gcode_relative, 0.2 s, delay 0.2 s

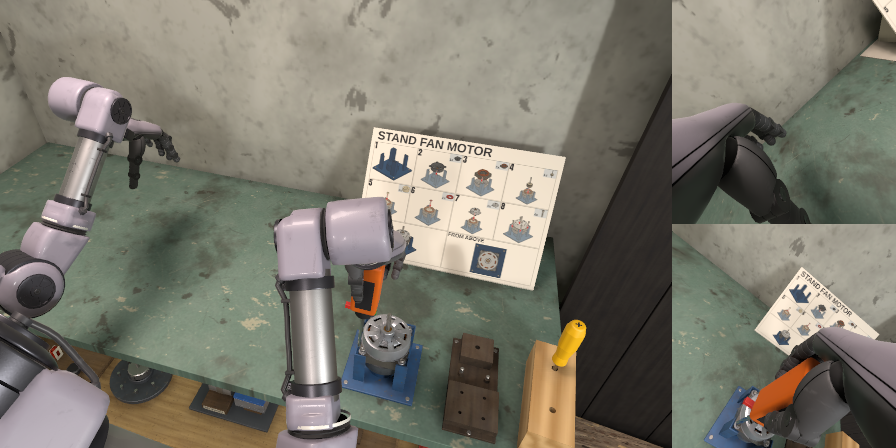R 477 -354 259, 0 0 -100, 99 16 0, 36, tips 15 20 124, 23 71 125, 5 72 126, -13 72 122, -32 67 110. L 597 177 236, 0 0 -100, -100 0 0, 96, tips 15 12 123, 26 -105 124, 5 -106 125, -16 -106 122, -40 -102 103. Base. Camera -10 -533 810, 69 32 -64, 44 -90 2

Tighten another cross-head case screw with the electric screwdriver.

T1 G91 G1 X1.4 Y0.7 Z-0.8 A-1.1 B-0.5 C-0.1 S20.8
